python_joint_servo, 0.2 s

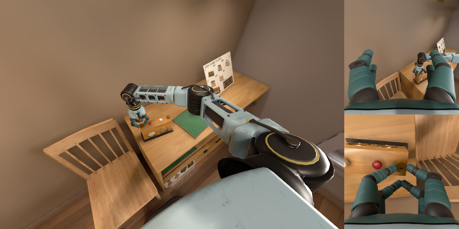R joints 74 20 -84 64 -104 83 139, 568 -114 129, 1 0 -100, 8 100 1, 17, tips 19 -16 130, 19 17 131, -19 5 126, -19 -5 126. L joints 25 55 20 141 -98 66 -75, 436 198 561, 79 -60 -14, -61 -79 -1, 112, tips 19 66 131, 19 -66 131, -19 -66 131, -19 66 131. Torso joints 774. Base. Head -33 48. Camera 120 -42 672, 55 -37 -75, -55 -83 0
right.servo_j([1.292, 0.357, -1.472, 1.124, -1.808, 1.448, 2.422])
right.gripper.move(0.017)
right.move_thumb(0.019, -0.016, 0.130)
right.move_index(0.019, 0.017, 0.131)
right.move_middle(-0.019, 0.005, 0.126)
right.move_ring(-0.019, -0.005, 0.126)
left.servo_j([0.441, 0.963, 0.358, 2.463, -1.716, 1.155, -1.307])
left.gripper.move(0.112)
left.move_thumb(0.019, 0.066, 0.131)
left.move_index(0.019, -0.066, 0.131)
left.move_middle(-0.019, -0.066, 0.131)
left.move_ring(-0.019, 0.066, 0.131)
torso.move(0.774)
base.move(0.000, 0.000, 0.000)
head.move(-0.584, 0.845)

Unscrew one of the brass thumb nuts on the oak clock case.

right.servo_j([1.297, 0.357, -1.473, 1.128, -1.805, 1.453, 2.378])
right.gripper.move(0.002)
right.move_thumb(0.019, 0.005, 0.120)
right.move_index(0.019, -0.017, 0.111)
right.move_middle(-0.019, -0.015, 0.114)
right.move_ring(-0.019, 0.014, 0.114)
left.servo_j([0.439, 0.962, 0.361, 2.466, -1.715, 1.157, -1.307])
